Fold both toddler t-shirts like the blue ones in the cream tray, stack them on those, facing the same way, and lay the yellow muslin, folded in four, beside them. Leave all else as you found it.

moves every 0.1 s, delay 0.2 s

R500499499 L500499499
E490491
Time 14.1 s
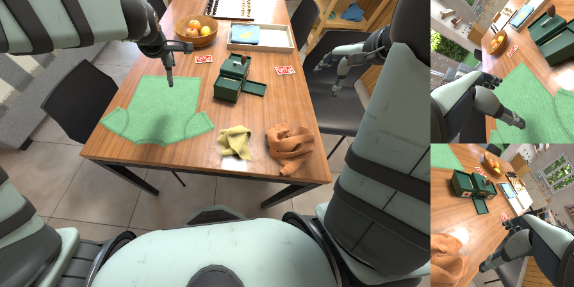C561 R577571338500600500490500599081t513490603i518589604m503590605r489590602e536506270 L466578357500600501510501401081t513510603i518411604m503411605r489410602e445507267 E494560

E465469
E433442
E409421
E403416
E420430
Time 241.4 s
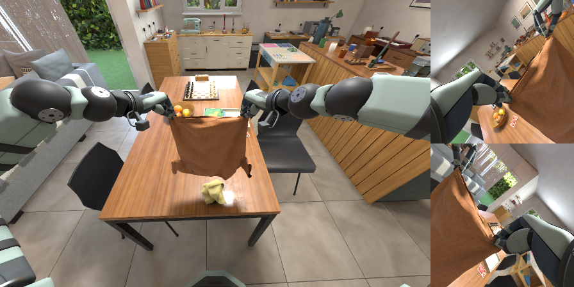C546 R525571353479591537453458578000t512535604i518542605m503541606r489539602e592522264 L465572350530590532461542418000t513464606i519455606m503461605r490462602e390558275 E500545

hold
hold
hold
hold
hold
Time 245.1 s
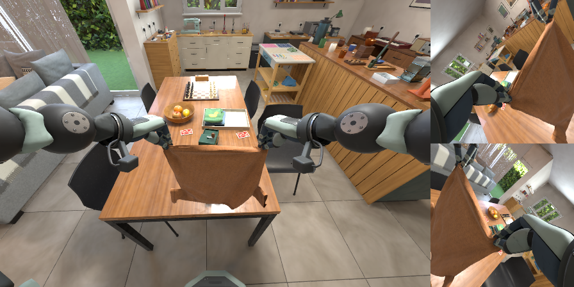C546 R532572319481596519454474585000t512535604i518542605m503541606r489539602e610533252 L469572319518596520456526414000t513464606i519455606m503461605r490462602e389545265 E500545

hold
B500504500
B499512501
B498523502
L494500498500500500500 B496533504
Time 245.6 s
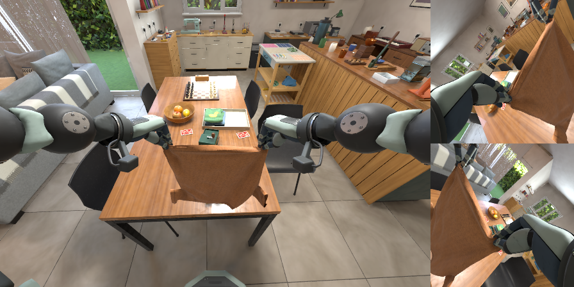C546 R532572319481596519454474585000t512535604i518542605m503541606r489539602e609533252 L468572319518596520456526414000t513464605i519455606m503461605r490462602e387545265 E500545

B496543505
B495551505
B494557505
B494561506
B494562506
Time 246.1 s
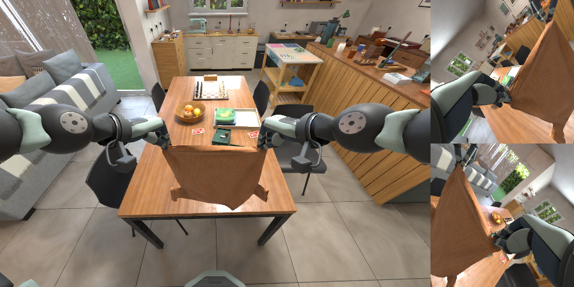C546 R532572319482596519454474585000t512535604i518542605m503541606r489539602e613533252 L468572319518596520456526414000t513464605i519455606m503461605r490462602e392545265 E500545

B494562506
B494560506
B494556506
B495550505
B496542505
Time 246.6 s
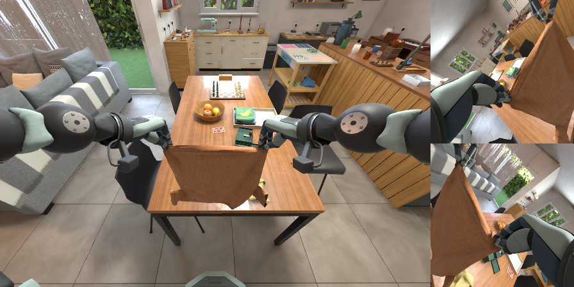C546 R532572319482596519454474585000t512535604i518542605m503541606r489539602e611533252 L469572319518596520456526414000t513464605i519455606m503461605r490462602e389545265 E500545

B497534504
B498523502
B499512501
hold
hold
